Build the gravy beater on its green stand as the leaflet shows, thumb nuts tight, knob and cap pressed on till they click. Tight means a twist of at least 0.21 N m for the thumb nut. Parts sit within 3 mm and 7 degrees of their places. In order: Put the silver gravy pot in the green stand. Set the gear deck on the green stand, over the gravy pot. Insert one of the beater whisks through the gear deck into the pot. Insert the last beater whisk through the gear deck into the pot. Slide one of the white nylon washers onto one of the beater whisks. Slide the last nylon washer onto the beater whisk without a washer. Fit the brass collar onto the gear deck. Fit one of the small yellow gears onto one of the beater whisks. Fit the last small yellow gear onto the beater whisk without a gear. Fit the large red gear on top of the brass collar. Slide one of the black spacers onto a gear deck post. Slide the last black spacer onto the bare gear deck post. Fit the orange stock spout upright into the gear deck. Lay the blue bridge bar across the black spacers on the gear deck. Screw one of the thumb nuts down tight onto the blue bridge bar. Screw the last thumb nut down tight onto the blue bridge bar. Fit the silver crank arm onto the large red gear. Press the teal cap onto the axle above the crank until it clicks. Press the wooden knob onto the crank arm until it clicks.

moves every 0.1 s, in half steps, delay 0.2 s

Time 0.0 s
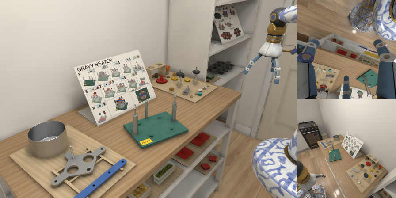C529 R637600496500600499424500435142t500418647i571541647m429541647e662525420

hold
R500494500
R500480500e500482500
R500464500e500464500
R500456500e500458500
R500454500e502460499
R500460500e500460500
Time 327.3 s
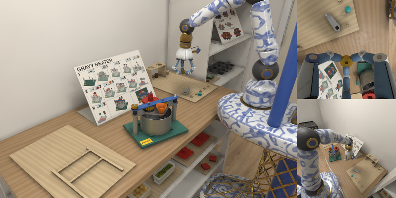C529 R548618539500600503506503400023t500479631i518509631m484509632e612515506

R474490396499418498500
R474490399497420499500
R476490399497420499500
R477494401497422499500
R475494402497424499500
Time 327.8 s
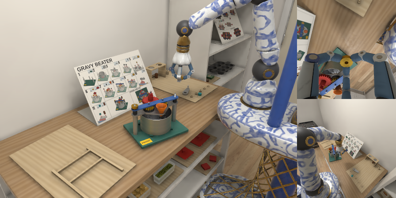C529 R541615510500600502575501434023t500479631i518509631m484509632e613514501

R478496412497432499500
R484502436497450499500
R490508464498470501500e487504489
R496506484498486501500
R499502494498496501500t500505498i492496495m508496496
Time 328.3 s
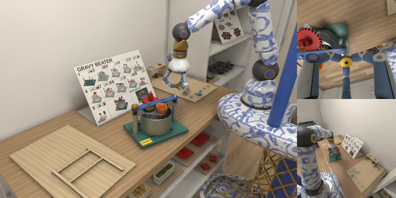C529 R535614486501600501600499494023t500479631i518509631m484509632e607516498

Rt500503499i493496497m506497497
R500500500i493496496
Rt500504498
Ri493497496
hold
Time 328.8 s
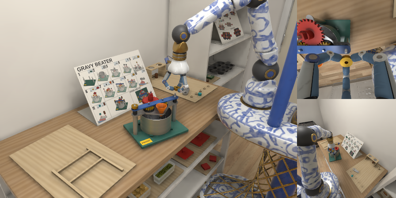C529 R534615484500600500600500501024t500479632i518509632m484509632e606517497

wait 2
R497504504499500498500
R495510507497500495500
R494514510495500496500
R495514507495500496500
R499510503
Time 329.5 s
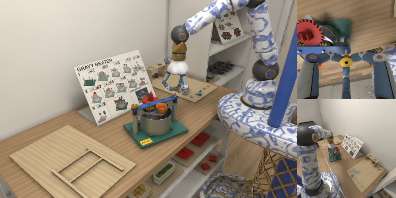C529 R534616484502600499600498501024t500479632i518509632m484509632e605517497

R498508501
R501506502
R501506502
R500506500
R500506500
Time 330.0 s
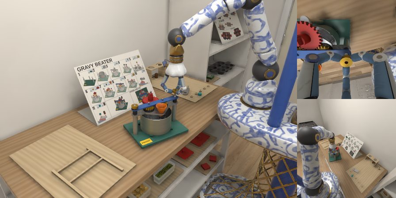C529 R533619485504600497600496501024t500479632i518509632m484509632e602518498

R502504499
R500504500
R500502500
hold
hold
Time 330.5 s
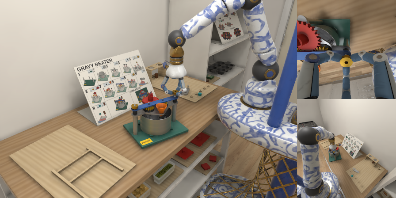C529 R533621485504600497600496501024t500479632i518509632m484509632e601519498

R500508500
R500516500500506500500
R500512500500546500500
R500502500500588500500
R500500500500606500500t500505497i493496496
